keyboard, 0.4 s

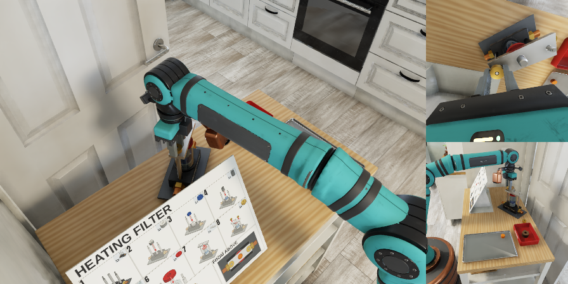R -98 705 601, 0 100 0, 39 0 92, 27. Camera 893, 0 75 66, 100 0 0

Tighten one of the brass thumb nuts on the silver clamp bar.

> q1 z11
